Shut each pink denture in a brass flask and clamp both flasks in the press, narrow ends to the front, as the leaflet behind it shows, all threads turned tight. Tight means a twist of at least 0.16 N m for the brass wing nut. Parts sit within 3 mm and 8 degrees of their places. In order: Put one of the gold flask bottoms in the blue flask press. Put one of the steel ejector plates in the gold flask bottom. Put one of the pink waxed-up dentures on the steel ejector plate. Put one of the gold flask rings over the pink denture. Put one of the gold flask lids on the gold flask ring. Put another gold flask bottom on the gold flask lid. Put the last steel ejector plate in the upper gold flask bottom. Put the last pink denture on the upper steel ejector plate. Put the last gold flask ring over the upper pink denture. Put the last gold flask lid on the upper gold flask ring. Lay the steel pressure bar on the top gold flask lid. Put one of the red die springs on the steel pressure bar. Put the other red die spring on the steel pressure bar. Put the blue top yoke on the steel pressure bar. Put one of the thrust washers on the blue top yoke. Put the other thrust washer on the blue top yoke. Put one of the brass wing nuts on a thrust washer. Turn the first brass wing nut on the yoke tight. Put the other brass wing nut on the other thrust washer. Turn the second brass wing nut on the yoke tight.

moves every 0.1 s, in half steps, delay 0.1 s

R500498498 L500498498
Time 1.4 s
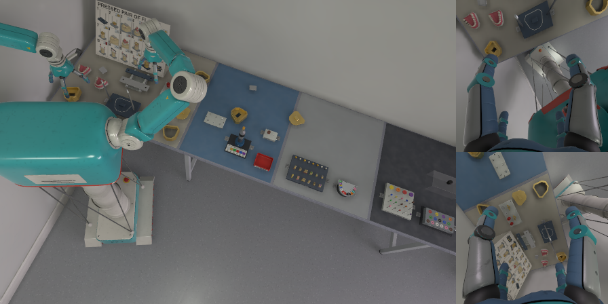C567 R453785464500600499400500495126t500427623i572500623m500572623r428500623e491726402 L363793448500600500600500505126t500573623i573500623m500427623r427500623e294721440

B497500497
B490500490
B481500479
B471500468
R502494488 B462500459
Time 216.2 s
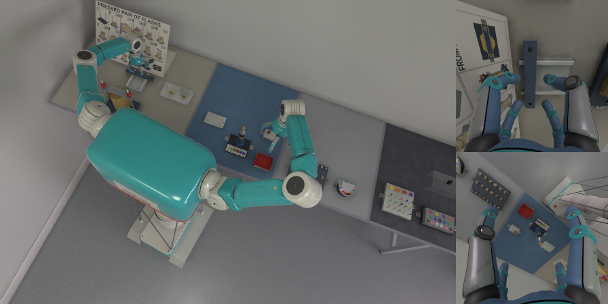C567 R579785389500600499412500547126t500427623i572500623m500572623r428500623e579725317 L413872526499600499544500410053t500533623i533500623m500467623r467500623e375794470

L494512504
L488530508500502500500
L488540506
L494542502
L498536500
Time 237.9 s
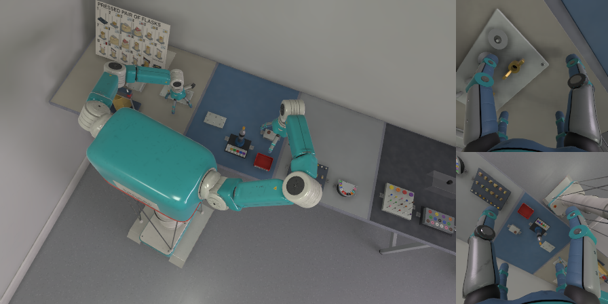C567 R579785389500600499412500547126t500427623i572500623m500572623r428500623e579725317 L468886485499600499594501467126t500573623i573500623m500427623r427500623e403810469

L496500496
L498500498
L498500498
Li500500501
hold
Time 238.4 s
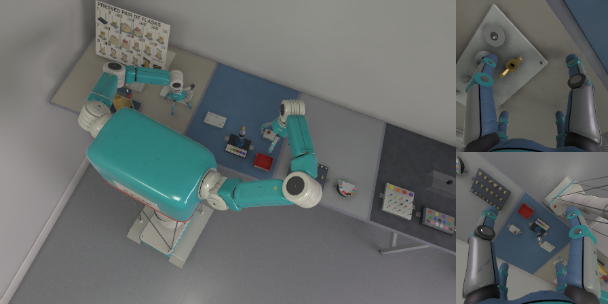C567 R579785389500600499412500547126t500427623i572500623m500572623r428500623e579725317 L468887484499600500594501467126t500573623i573500623m500427623r427500623e402810469

Li499500501
Li498500501
L500496500
L500490498
L500478496
L502460498
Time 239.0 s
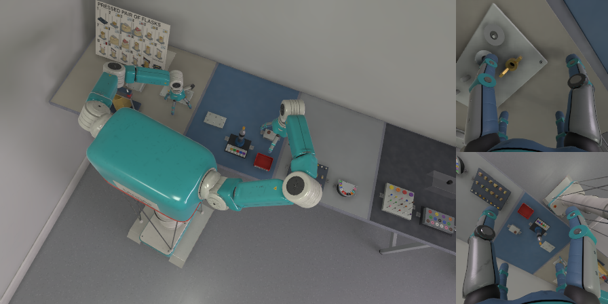C567 R579785389500600499412500547126t500427623i572500623m500572623r428500623e579725317 L467886484499600500594501467126t500573623i573500623m500427623r427500623e402810469

L502446506500494498500
L506454532500476500500
L512470556500456500500
L515482568500438500500
L515490568500434502500
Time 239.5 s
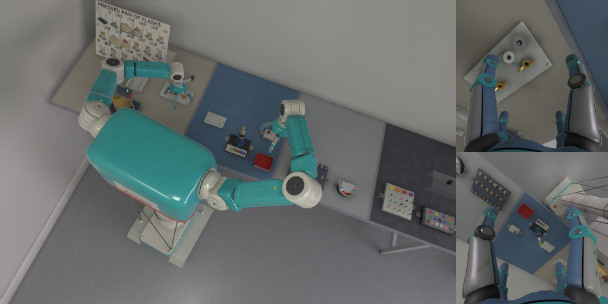C567 R579785389500600499412500547126t500427623i572500623m500572623r428500623e579725317 L469876491500600500599500484126t500573623i573500624m500427623r427500623e403805471

L514492558500450500500
L508494542500472500500
L504494522
hold
hold
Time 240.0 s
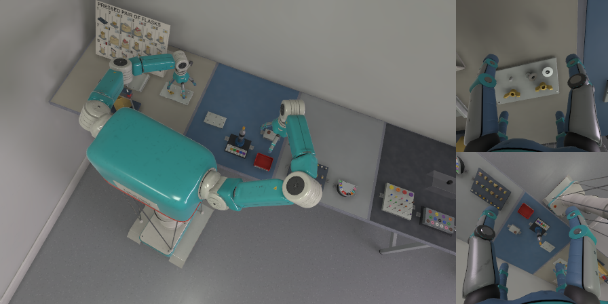C567 R579785389500600499412500547126t500427623i572500623m500572623r428500623e579725317 L472875504499600499598501521126t500573623i573500624m500427623r427500623e411804471

hold
Li500500499
Li504500498r496500498
Li511500495r488500494
Li516500491r484500491
Li514500492r485500491
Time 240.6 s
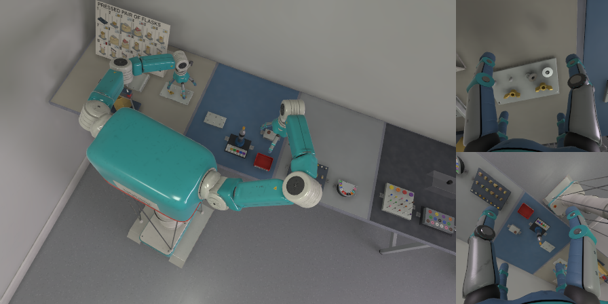C567 R579785389500600499412500547126t500427623i572500623m500572623r428500623e579725317 L472875504499600499598501521126t500573623i579500621m500427623r420500620e411804471

Li510500493r487500490
Li509500493r491500493
Li504500496r494500495
hold
L500498500500498500500t500496500i505500495m500504500
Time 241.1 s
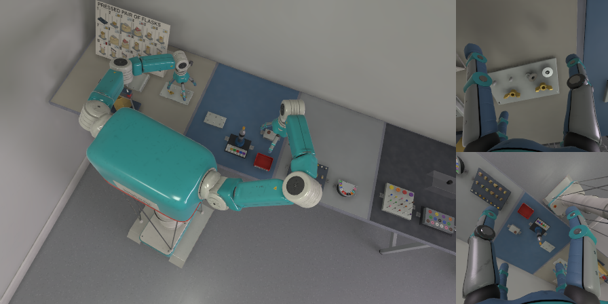C567 R579785389500600499412500547126t500427623i572500623m500572623r428500623e579725317 L472875504499600499598501521126t500573624i591500613m500427623r404500609e411804471

L500502500500494500500t500488500m500512500
L502504498500490500500m500512500
L502506498500484500500t500491499m500511499
L502506500502480500500t500493499m500511499
L500506500502478500500t500494500m500511500
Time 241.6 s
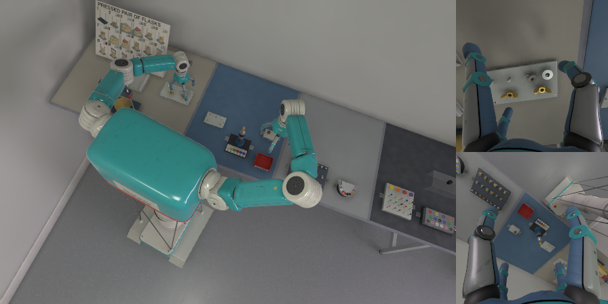C567 R579785389500600499412500547126t500427623i572500623m500572623r428500623e579725317 L472876504500600499595501530104t500559623i592500612m500442623r404500609e412805471

L500504500500476500500t500494500m500512500
L500504498500474500500t500494500m500513500
L500504498500476500500t500493500m500512500
L500504498500476500500t500492500m500512500
L500504500500476500500t500492500m500512500
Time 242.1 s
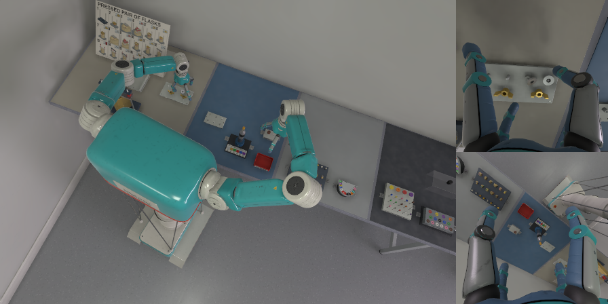C567 R579785389500600499412500547126t500427623i572500623m500572623r428500623e579725317 L473878505500600500586500551076t500549623i592500612m500460623r404500609e413806470

L500506500500482500500t500492500m500512500
L500506498500488500500t500490500m500512500
L500504498500492500500t500488500m500505500
L500502500t500488500m500505500
L500502500t500487500m500504500
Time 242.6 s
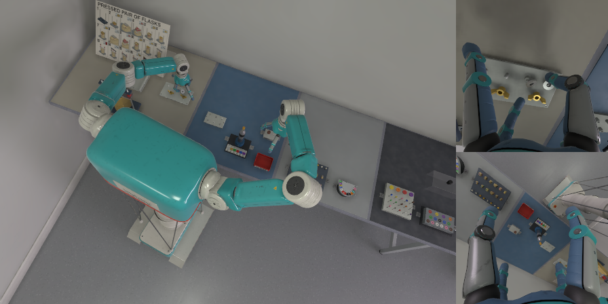C567 R579785389500600499412500547126t500427623i572500623m500572623r428500623e579725317 L473880505500600500579500562047t500534623i592500612m500474623r404500609e413807469

L498502498t500498499i504500497m500505499r501500500
L498504498t500498499i502500499m500507498r504500503
L500504498t500498500i503500497m500501500r499500500
L500502498t500494499i501500499m500503499r501500501
L500502498i499500500m500502499r502500502
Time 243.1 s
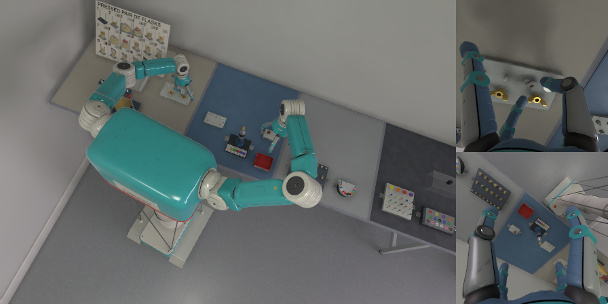C567 R579785389500600499412500547126t500427623i572500623m500572623r428500623e579725317 L473882505500600500579500562033t500526623i593500611m500480622r405500609e414808469

Lt500501500i503500497m500499500r499500499
Lt500499500i502500498m500502500r500500501
Lt500500501i505500496m500497501r497500498
Lt500498499i504500497m500502499r499500500
Lt500502501m500495501r499500499
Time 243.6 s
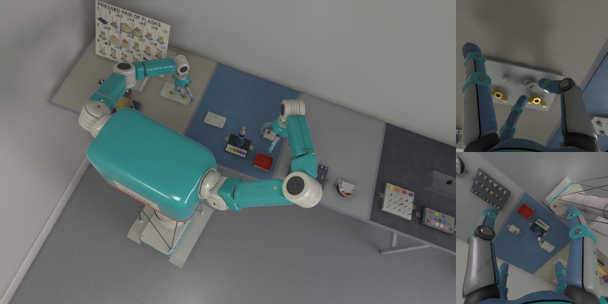C567 R579785389500600499412500547126t500427623i572500623m500572623r428500623e579725317 L473882505500600500579500562029t500523623i593500612m500480622r404500609e414808469

L498500500i502500498
L496502500t500502501
L496506500i501500499
L496508500
L498508498
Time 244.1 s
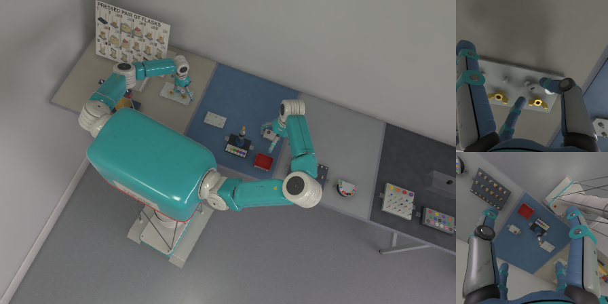C567 R579785389500600499412500547126t500427623i572500623m500572623r428500623e579725317 L472884505500600499579500562035t500525623i596500609m500476623r404500609e414809468

L500508498
L500508498
L500506500
L500504500
L500502498
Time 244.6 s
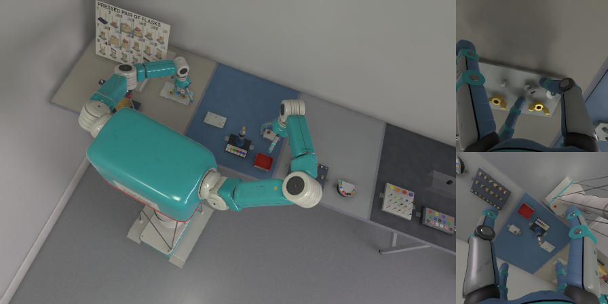C567 R579785389500600499412500547126t500427623i572500623m500572623r428500623e579725317 L472886505500600500579500562035t500525623i596500609m500476623r404500609e415810468

hold
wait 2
Lt500491500m500508500
Lt500497499m500503499
Lt500495498i496500503m500507498r504500503
Lt500495500i501500500m500505500r499500500
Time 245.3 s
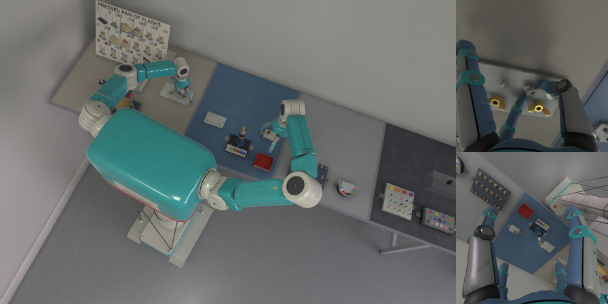C567 R579785389500600499412500547126t500427623i572500623m500572623r428500623e579725317 L472887505500600500579500562027t500520623i596500609m500480623r404500609e415810467

Lt500497501m500503501r499500499
Lt500497501m500503501
Lt500499499m500502499
Lt500495498i497500503m500507497r503500503
Li495500504r505500504
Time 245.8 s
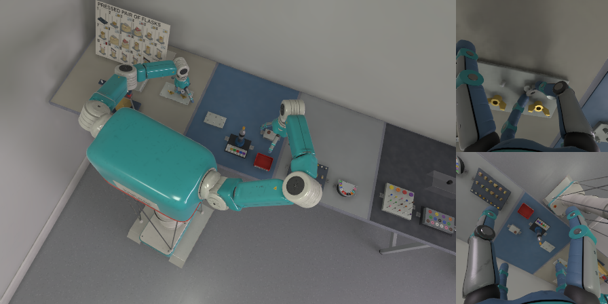C567 R579785389500600499412500547126t500427623i572500623m500572623r428500623e579725317 L472887505500600500579500562019t500516623i596500609m500484623r404500609e415810468

Li495500504r505500504
Li495500504r505500504
Li495500504r505500504
Li494500504r506500504
hold
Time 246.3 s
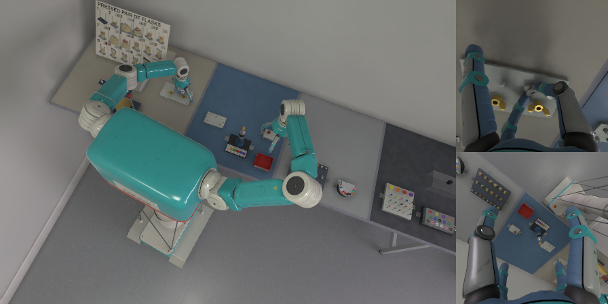C567 R579785389500600499412500547126t500427623i572500623m500572623r428500623e579725317 L472887505500600500579500562017t500515623i589500615m500485622r411500615e415810468

hold
Li497500502r503500502
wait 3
L500496498
L500492498
L500488498
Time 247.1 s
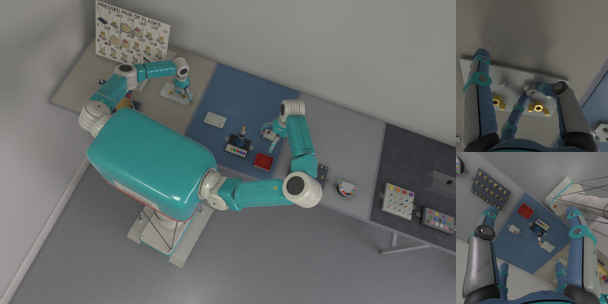C567 R579785389500600499412500547126t500427623i572500623m500572623r428500623e579725317 L473887505500600499579500562017t500515623i583500618m500485622r417500618e415810468

L500484498
L500480496
L500476496
L498472494
L496476494
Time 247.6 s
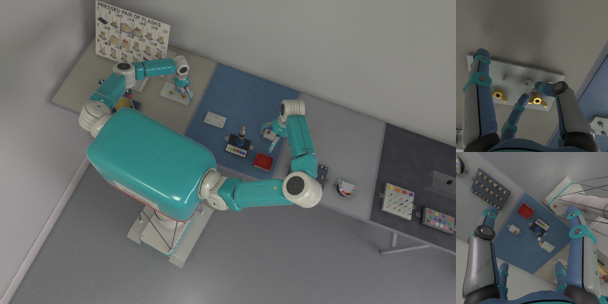C567 R579785389500600499412500547126t500427623i572500623m500572623r428500623e579725317 L473882504500600500579500562017t500515623i583500618m500485622r417500618e414809469

L498482494
hold
L500494498
hold
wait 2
L488492478
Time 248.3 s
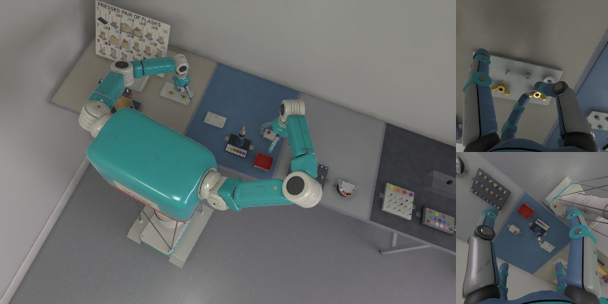C567 R579785389500600499412500547126t500427623i572500623m500572623r428500623e579725317 L472879503500600500579500562017t500515623i583500618m500485622r417500618e412807470

L476488456
L466488440
L463490430
L461496426
L463504430e448516490
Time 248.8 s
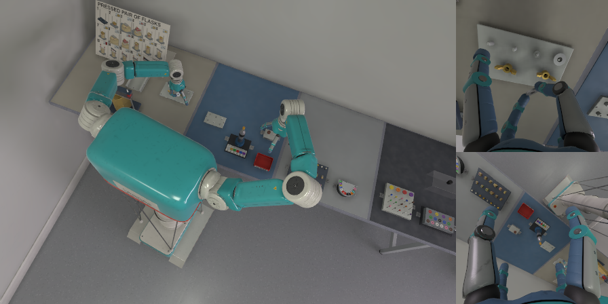C567 R579785389500600499412500547126t500427623i572500623m500572623r428500623e579725317 L466877491500600500579500562017t500515623i583500618m500485622r417500618e400807470

L465518436
L468530444
L480534464
L492534482
L498528492
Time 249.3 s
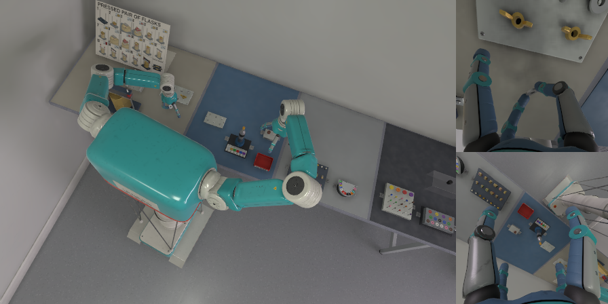C567 R579785389500600499412500547126t500427623i572500623m500572623r428500623e579725317 L458883476500600500579500562017t500515623i583500618m500485622r417500618e389812467

L498520498
L498510500
L498504500
L500500500
hold
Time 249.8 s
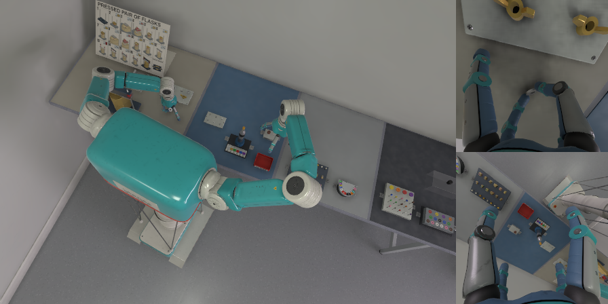C567 R579785389500600499412500547126t500427623i572500623m500572623r428500623e579725317 L457889475500600500579500562017t500515623i583500618m500485622r417500618e390815466

hold
hold
Lt500498499m500503499
Lt500501500m500501500
Lt500502500m500498500
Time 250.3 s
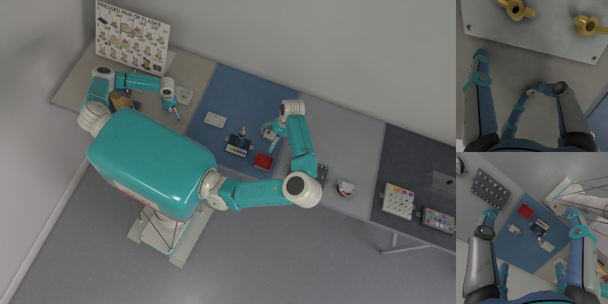C567 R579785389500600499412500547126t500427623i572500623m500572623r428500623e579725317 L457889475500600500579500562017t500515623i583500618m500485623r417500618e390815466

Lt500503500m500497500
Lt500503500m500496500
Lt500507500i504500498m500493500r496500498
Li508500494r492500494
Li509500494m500495500r491500494
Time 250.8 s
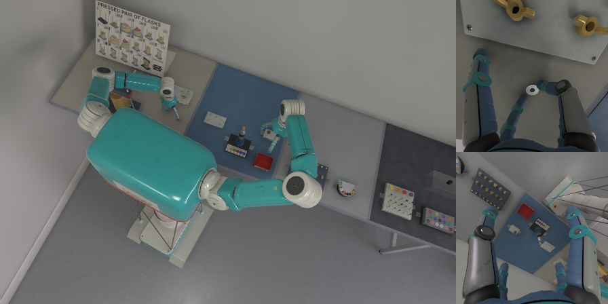C567 R579785389500600499412500547126t500427623i572500623m500572623r428500623e579725317 L458889475500600500579500562026t500520623i584500618m500480623r416500618e390815466

Lt500502500i504500496r493500494
Li505500496r494500495
Lr494500495
Li503500498
Li503500497r497500497
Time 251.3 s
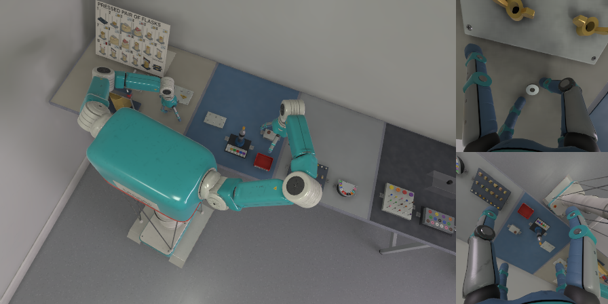C567 R579785389500600499412500547126t500427623i572500623m500572623r428500623e579725317 L458889475500600500579500562036t500525623i591500613m500476623r407500611e390815466

Li503500497r498500498
L498494500i504500496
L498490500
L500482500
L500472498
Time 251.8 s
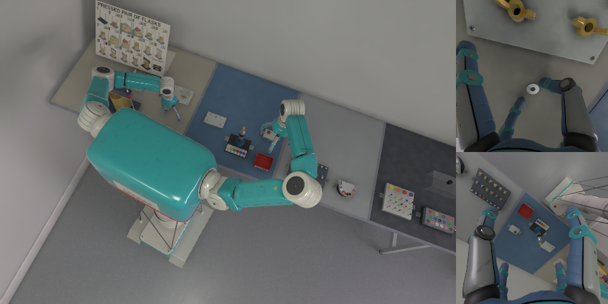C567 R579785389500600499412500547126t500427623i572500623m500572623r428500623e579725317 L457888475500600499579500562036t500525623i595500609m500476623r404500609e389814466

L500462498500506500500
L498456500500518500500
L500456500500528500500
L498460500500530500500
L500472500500524500500
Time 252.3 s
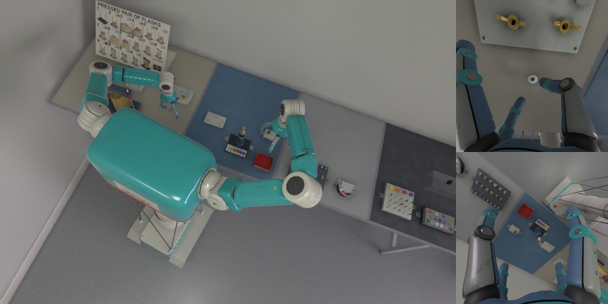C567 R579785389500600499412500547126t500427623i572500623m500572623r428500623e579725317 L457878475500600500587500549036t500525623i596500608m500476623r404500609e388809468

L500486500
hold
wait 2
Lt500507503i497500503m500493503r503500503
Lt500523505i490500508m500477505r510500508
Lt500538502i482500512m500462502r518500512
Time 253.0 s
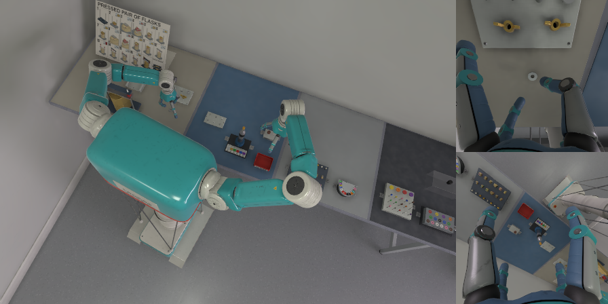C567 R579785389500600499412500547126t500427623i572500623m500572623r428500623e579725317 L457875476500600500590500543043t500529625i595500610m500472625r405500610e388807469

Lt500537498i480500512m500460498r520500512
Lt500524496m500472495
Lt500513496i492500504m500485496
hold
hold
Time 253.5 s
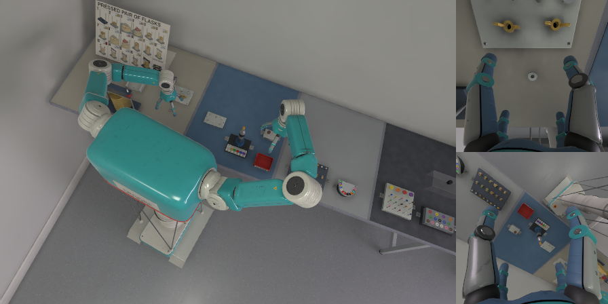C567 R579785389500600499412500547126t500427623i572500623m500572623r428500623e579725317 L457875476500600500590500543126t500571624i574500623m500429624r426500623e388807469

L500502498t500496500i495500500m500503499r505500500
L500506498t500487500i487500500m500512500r513500500
L500510498
L500512498t500491500i489500500m500511500r510500500
L500512498t500494500i489500500m500511500r511500500
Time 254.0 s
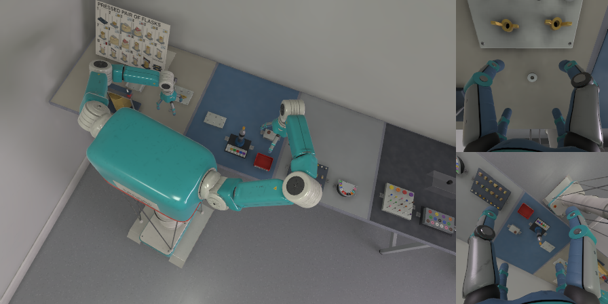C567 R579785389500600499412500547126t500427623i572500623m500572623r428500623e579725317 L458877475500600500590500543108t500560623i561500623m500439624r439500623e388808469

L500512498t500495500i488500500m500511500r511500500
L500514498t500495500i489500500m500511500r511500500
L500514498t500495500i489500500m500511500r511500500
L500512498t500493500i488500500m500511500r511500500
L500512500t500492500i488500500m500511500r511500500
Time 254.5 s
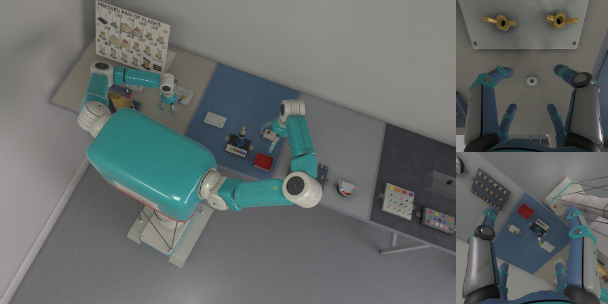C567 R579785389500600499412500547126t500427623i572500623m500572623r428500623e579725317 L458882475500600499590501543084t500552624i545500623m500455624r454500624e389810468

L498512500t500491500i488500500m500512500r512500500
L498512498t500492500i488500500m500512500r513500500
L500512498t500489500i487500500m500513500r513500500
L500512498t500488500i494500500m500508500r511500500
L500510498t500487499i494500499m500506499r506500499
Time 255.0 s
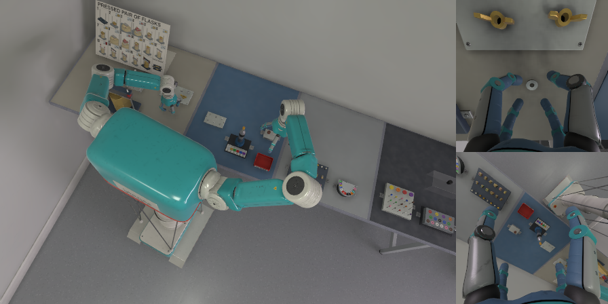C567 R579785389500600499412500547126t500427623i572500623m500572623r428500623e579725317 L458885475500600500590500543053t500538624i528500624m500471624r472500624e390812467

L500508498t500487499m500505499r504500499
L500506500t500497499i492500498m500508498r507500498
L498504500t500498500i498500500m500502500r502500500
L498504500t500499500i499500500m500501500r502500500
Lt500494498i496500498m500504498r504500498
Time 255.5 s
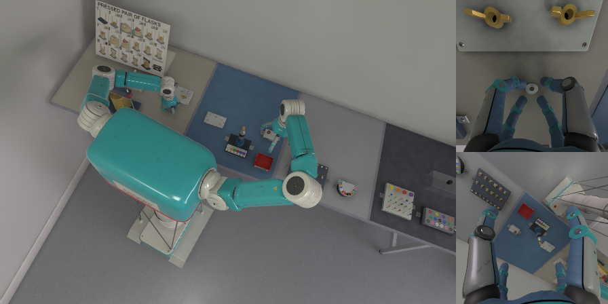C567 R579785389500600499412500547126t500427623i572500623m500572623r428500623e579725317 L458888475500600499590500543034t500526623i522500622m500479623r479500623e390813467

L500502498t500500501i500500501m500500501r499500500
L500502498t500498500i495500499m500504499r504500499
L500504500t500500501i503500501m500497501r497500501
L500502500r497500501
hold
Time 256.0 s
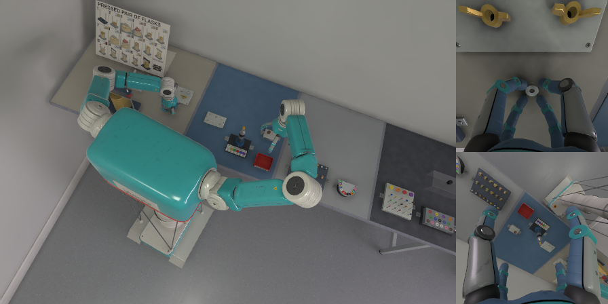C567 R579785389500600499412500547126t500427623i572500623m500572623r428500623e579725317 L458890475500600500590501543030t500523623i520500622m500480622r480500622e390814466

hold
Lt500492500i492500500m500508500r508500500
Lt500489500i489500500m500511500r511500500
Lt500489500i489500500m500511500r511500500
Lt500497499i496500498m500505498r505500498
Lt500498499i496500498m500504498r505500498
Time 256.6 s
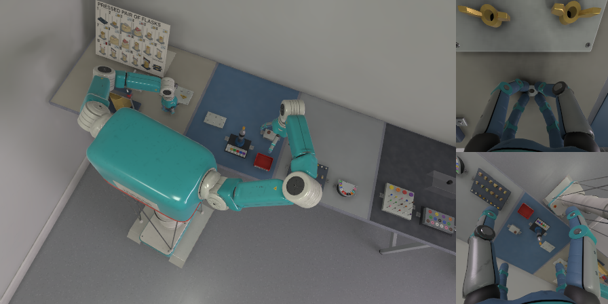C567 R579785389500600499412500547126t500427623i572500623m500572623r428500623e579725317 L458889475500600500590500543014t500514623i514500623m500486623r486500623e390814466

Lt500496498i495500498m500506497r506500497
Lm500504499
Lr504500499
L498494500
L498484500
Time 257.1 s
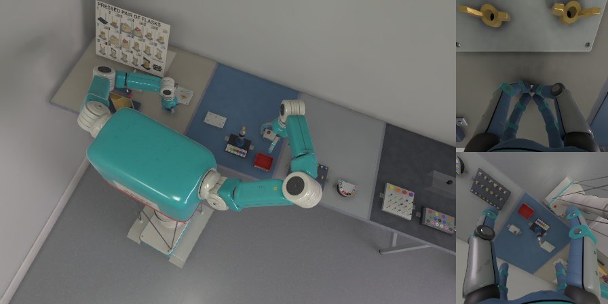C567 R579785389500600499412500547126t500427623i572500623m500572623r428500623e579725317 L458889475500600500590500543008t500510622i512500622m500488622r488500622e390814466

L500460500
L498430500m500504498
L488402500
L476382502
L458376504
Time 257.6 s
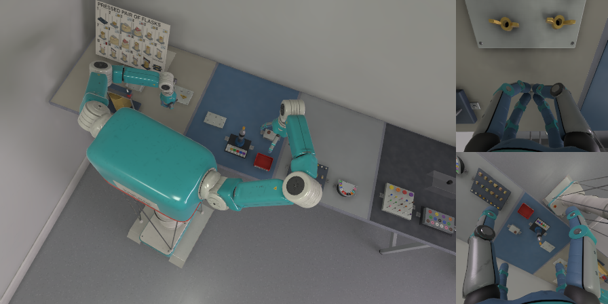C567 R579785389500600499412500547126t500427623i572500623m500572623r428500623e579725317 L457876475500600500590500543008t500510622i512500622m500489622r488500623e387807469

L438382506
L418396507
L402410507
L390428507
L380442509
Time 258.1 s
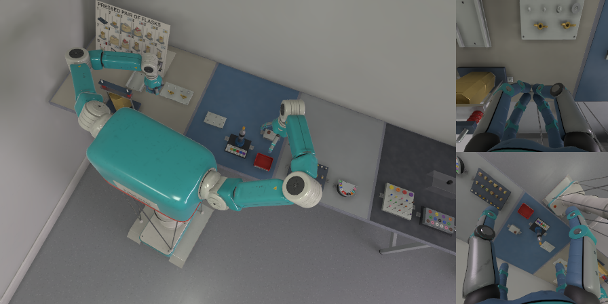C567 R579785389500600499412500547126t500427623i572500623m500572623r428500623e579725317 L439846477500600500590500543008t500510622i512500622m500489622r488500623e368788468

L376452511
L372456513
L370460511
L370462511500500500500
L376466511
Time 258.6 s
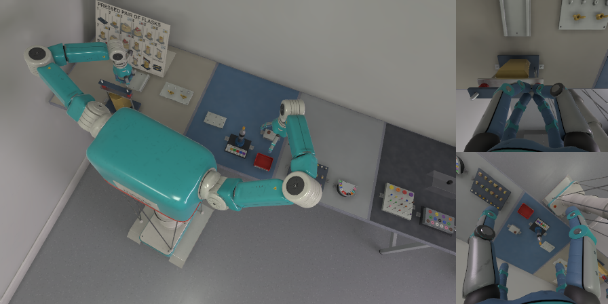C567 R579785389500600499412500547126t500427623i572500623m500572623r428500623e579725317 L405833480500600500590501543008t500510622i512500622m500489622r488500623e342766449

L388472511
L412486509
L438502506
L466510502
hold
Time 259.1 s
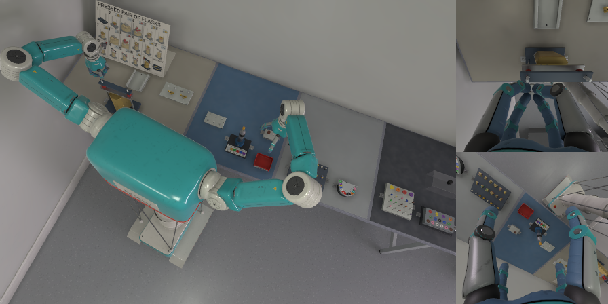C567 R579785389500600499412500547126t500427623i572500623m500572623r428500623e579725317 L379829482500600499590501543008t500510622i512500622m500489622r488500623e336748431

hold
hold
L502512498
L502526498
L502530496
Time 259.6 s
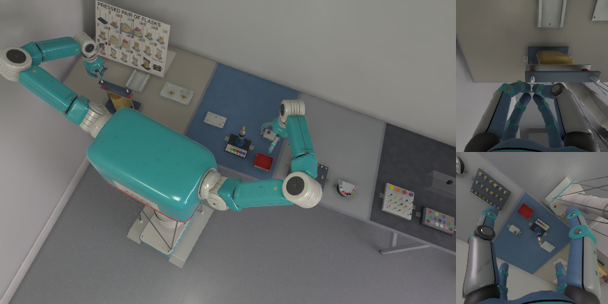C567 R579785389500600499412500547126t500427623i572500623m500572623r428500623e579725317 L377831482499600499591501543008t500510622i512500622m500489622r488500623e336748431

L502524496
L500516498
L500508498
L500504500
L500504500
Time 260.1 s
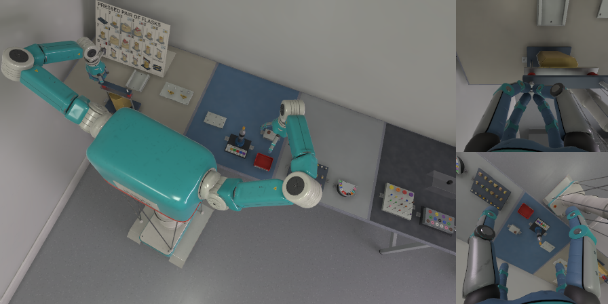C567 R579785389500600499412500547126t500427623i572500623m500572623r428500623e579725317 L378837482499600499591501543008t500510622i512500622m500489622r488500623e336751433

L500504500
L500506498
L500506498r504500498
L502506498
L502504498
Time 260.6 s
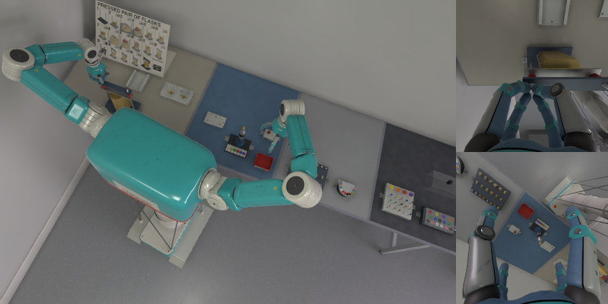C567 R579785389500600499412500547126t500427623i572500623m500572623r428500623e579725317 L377838482499600499591501542007t500509621i512500623m500489622r489500623e336752434

hold
L500500500
hold
L500498500
hold
L500496500
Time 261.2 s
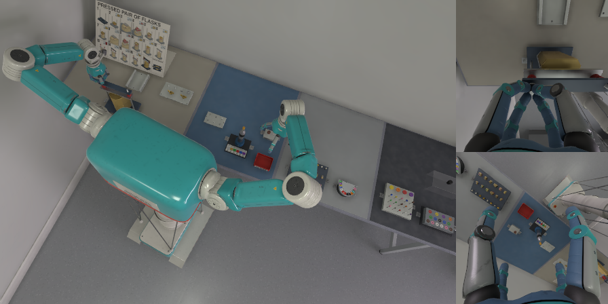C567 R579785389500600499412500547126t500427623i572500623m500572623r428500623e579725317 L378839482499600499591501542007t500509621i512500623m500489622r489500622e336752434

hold
L500500500
L500504500
L500504498
hold
